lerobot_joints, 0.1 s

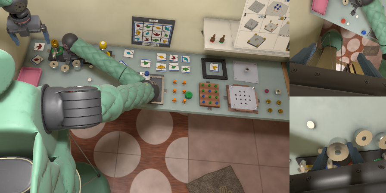R joints 31 34 -54 106 44 -97 57, 656 -133 882, 0 0 -100, 6 100 0, 50. L joints 164 -2 -140 135 -17 33 -126, 443 -37 1347, 0 0 -100, 0 -100 0, 110. Torso joints 897. Camera -303 -366 2200, 47 -10 -88, -11 -99 6
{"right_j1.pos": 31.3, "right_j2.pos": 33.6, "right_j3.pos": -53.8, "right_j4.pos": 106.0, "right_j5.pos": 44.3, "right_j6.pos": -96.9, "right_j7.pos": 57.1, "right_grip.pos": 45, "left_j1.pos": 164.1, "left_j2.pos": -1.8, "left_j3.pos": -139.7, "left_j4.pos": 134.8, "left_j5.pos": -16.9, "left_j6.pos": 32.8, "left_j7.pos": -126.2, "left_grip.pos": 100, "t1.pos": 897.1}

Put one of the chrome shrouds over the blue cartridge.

{"right_j1.pos": 34.5, "right_j2.pos": 33.6, "right_j3.pos": -51.1, "right_j4.pos": 104.8, "right_j5.pos": 47.3, "right_j6.pos": -99.8, "right_j7.pos": 56.8, "right_grip.pos": 40, "left_j1.pos": 164.1, "left_j2.pos": -1.8, "left_j3.pos": -139.7, "left_j4.pos": 134.8, "left_j5.pos": -16.9, "left_j6.pos": 32.8, "left_j7.pos": -126.2, "left_grip.pos": 100, "t1.pos": 897.1}
